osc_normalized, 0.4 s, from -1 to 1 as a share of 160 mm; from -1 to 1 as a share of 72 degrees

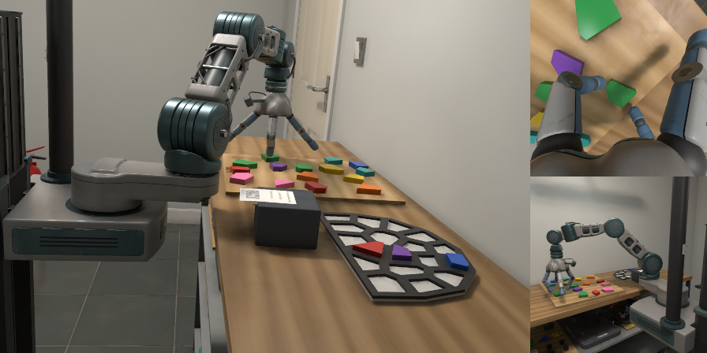R 457 404 50, 0 0 -100, 21 98 0, 63, tips 0 -41 157, 124 0 139, 0 41 158, -124 0 138. Base. Camera 187 -1038 359, 17 95 -26, 98 -15 9

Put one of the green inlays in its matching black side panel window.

[-0.002, 0.001, -0.080, 0.000, 0.000, 0.007, 0.21, 0.000, 0.000, 0.000, 0.000, 0.000, 0.000, 0.000, 0.000, 0.000, 0.000, 0.000, 0.000, 0.000, 0.000, 0.000]
